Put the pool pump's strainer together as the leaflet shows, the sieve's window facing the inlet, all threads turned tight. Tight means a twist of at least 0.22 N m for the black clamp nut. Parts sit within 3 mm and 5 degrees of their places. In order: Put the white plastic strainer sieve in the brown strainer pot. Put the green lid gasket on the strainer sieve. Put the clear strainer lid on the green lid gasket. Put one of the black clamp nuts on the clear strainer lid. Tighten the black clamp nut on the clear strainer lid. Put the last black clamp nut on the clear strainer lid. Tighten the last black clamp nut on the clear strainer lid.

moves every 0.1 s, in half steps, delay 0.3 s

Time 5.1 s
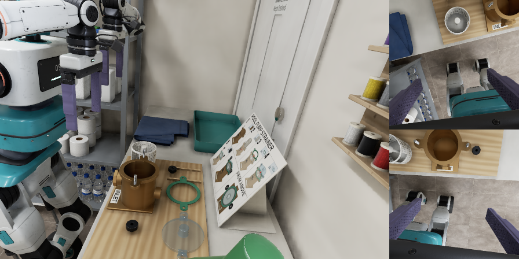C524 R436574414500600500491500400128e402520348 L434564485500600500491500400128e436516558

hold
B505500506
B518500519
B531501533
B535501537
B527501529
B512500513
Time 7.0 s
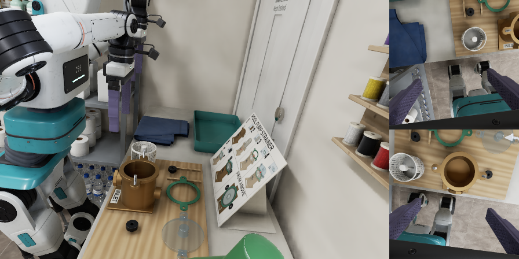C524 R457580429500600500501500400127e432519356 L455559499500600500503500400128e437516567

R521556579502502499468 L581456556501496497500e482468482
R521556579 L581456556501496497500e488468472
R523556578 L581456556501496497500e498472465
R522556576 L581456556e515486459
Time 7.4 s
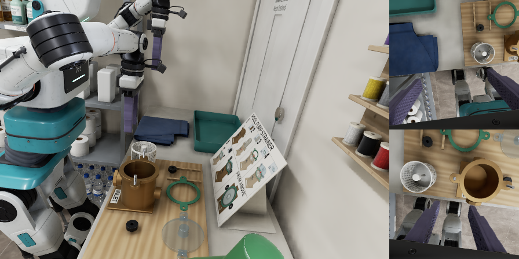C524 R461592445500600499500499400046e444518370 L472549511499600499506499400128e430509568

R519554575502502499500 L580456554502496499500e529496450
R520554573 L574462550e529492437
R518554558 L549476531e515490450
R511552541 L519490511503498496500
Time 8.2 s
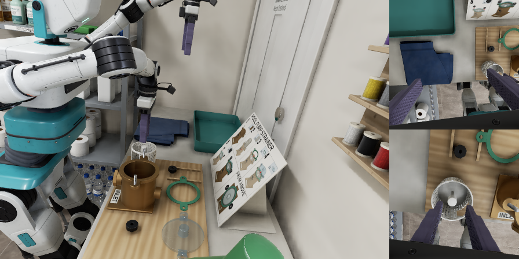C524 R468615473499600499499499400045e459528401 L497535529499600499511499401128e435503552

hold
R500502500
R500522500
R499544498
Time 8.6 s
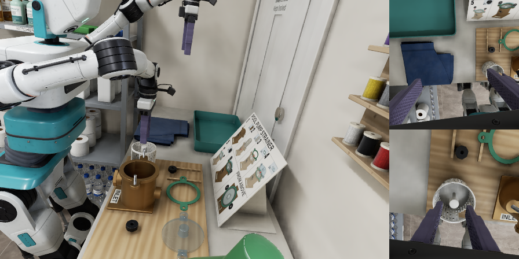C524 R468616474500600500498500400045e459528402 L497535529500600500511500401128e435503552

R500550500
R500540500
R498528501
R500518500
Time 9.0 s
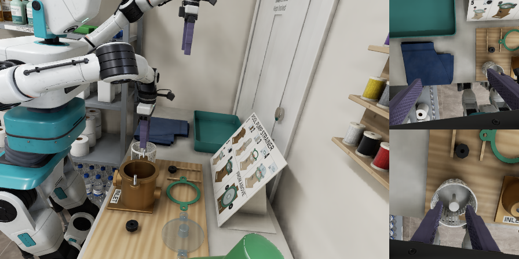C524 R468622474500600500498500400045e460531402 L497535529500600500511500401128e435503552

R500508500
R500502500
R500500500500500500465
hold
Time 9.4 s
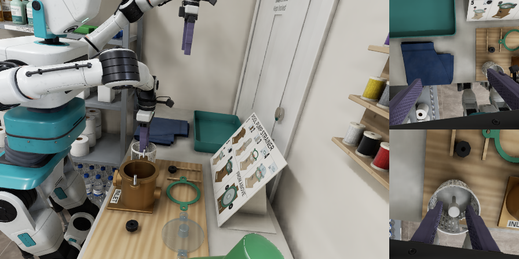C524 R468627474500600500498500400045e461534403 L497535529500600500511500401128e435503552

hold
hold
hold
hold
hold
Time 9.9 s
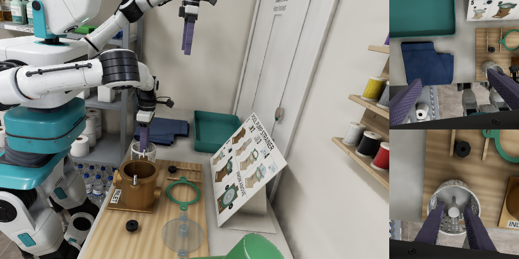C524 R468627474500600500498500400028e461534403 L497535529500600500511500401128e435503552

hold
R500466500500506500500e492474497
R500428500500514500500
R500404500500522500500
R500400500500526500500
R501398497500526500500
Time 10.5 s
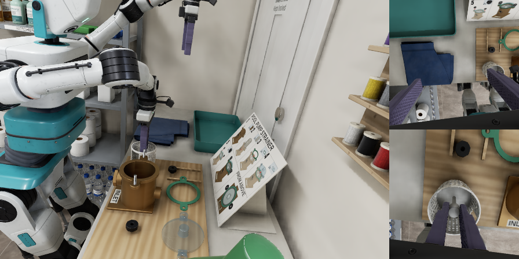C524 R468625474500600500497500400020e460532403 L497535529500600500511500401128e435503552

R499398494500528500500e473450491
R502404477500528500500e470452479
R505414455498528501500e470460461
R506436430499528503500e470474439
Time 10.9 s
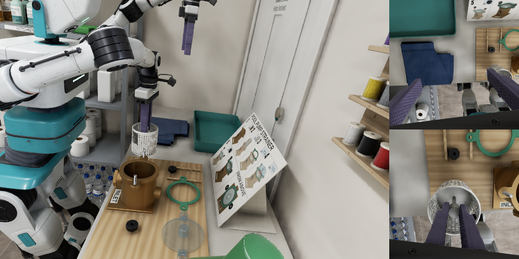C524 R468603473500600500479500402020e456522400 L497535529500600500511500401128e435502552

R507458411500528500500e468484422
R508476400500528500500e467496416
R509484397498528501500e465502417
R509488397498526501500e463506420
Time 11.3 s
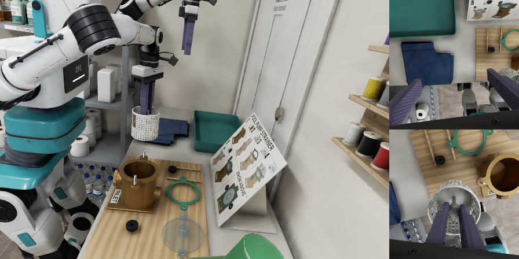C524 R469585464500600500458500409020e449513392 L497535529500600500511500401128e435503552

R508492400498526501500
R508512404498528501500
R507532416498528501500
R506554448498524501500
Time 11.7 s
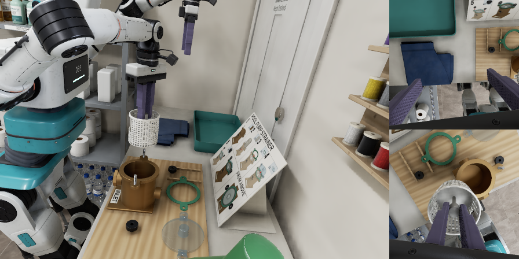C524 R471581442500600501440501420020e442513373 L497535529500600500511500401128e435503552

R504564480500520500500e499518485
R501542497499512498500
R500512500
R498500501500500500500
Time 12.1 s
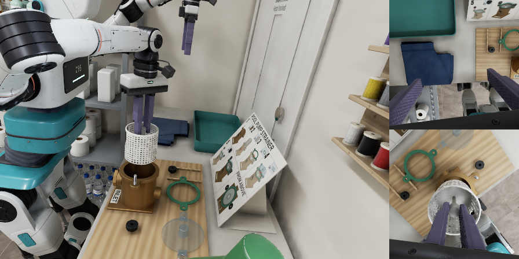C524 R473587425500600500425500433020e436519360 L497535529500600500511500401128e435503552

hold
R500500500
R500508500
R500518500500498500500
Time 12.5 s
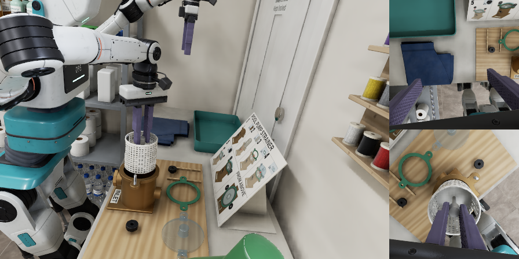C524 R473593425500600500422500437020e436520359 L497535529500600500511500401128e435503552

R500522500
R500522500
R500526500
R500534500
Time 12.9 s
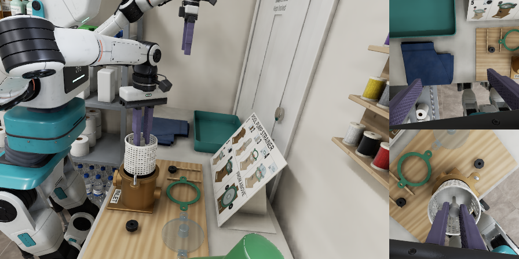C524 R473595425500600500422500437020e437521359 L497535529500600500511500401128e435503552

R498546501
R500558500
R500564500e513516503
R500566500e513518505
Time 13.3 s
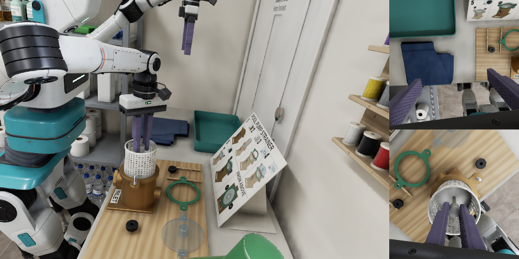C524 R473601425500600500423500437020e438523359 L497535529500600500511500401128e435503552

R500560500
R500552500
R500538500
R500524500
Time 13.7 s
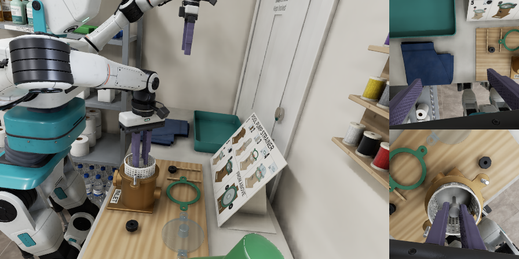C524 R473614425500600500423500437020e441528359 L497535529500600500511500401128e435503552

R500512500
hold
hold
R500502500500500500520
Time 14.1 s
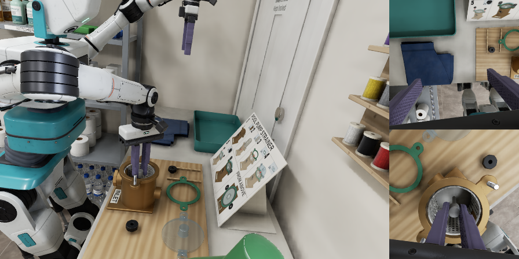C524 R473623425500600500423500437020e443532360 L497535529500600500511500401128e435503552

hold
hold
hold
hold
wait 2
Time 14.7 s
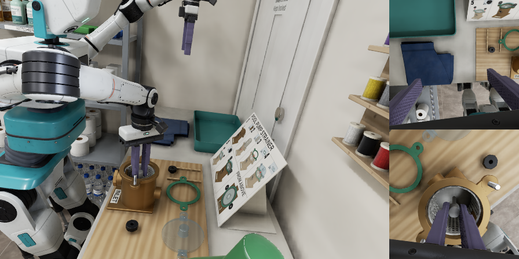C524 R473623425500600500423500437021e444532360 L497535529500600500511500401128e435503552

hold
R502462504506502499500
R511428508512504501500
R538430519509504500500
R571458532503506501492e528482544
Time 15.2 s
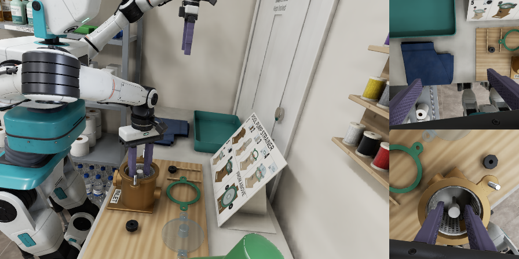C524 R473623425500600500422500437040e444532360 L497535529500600500511500401128e435503552

R592490541499506503500e549494567
R599512542498506501500e556514573
R601522542500506500500e553522574
R601526542501506497500
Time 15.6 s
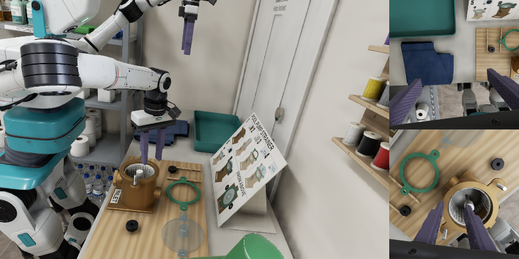C524 R484610430500600506420503440040e444528362 L497535529500600500511500401128e435503552

R601528542501508497500
R598532541501508497500
R589548536500506496500
R575564530500506496500
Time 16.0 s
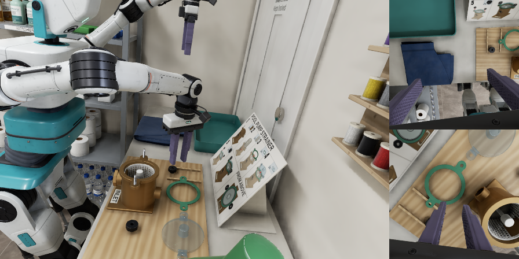C524 R505615439498600505417501444032e455533379 L497535529500600500511500401128e435503552

R547576519499506498500
R521576507499506498500
R506550499
R501518497
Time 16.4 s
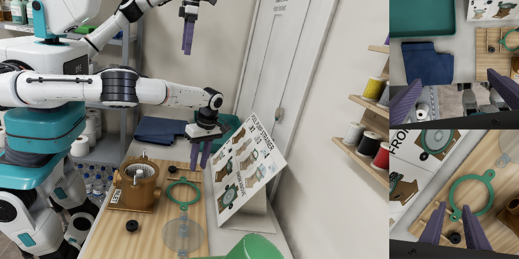C524 R522626447499600506415502448032e463544398 L497535529500600500511500401128e435503552

hold
hold
R502528499
R503552501
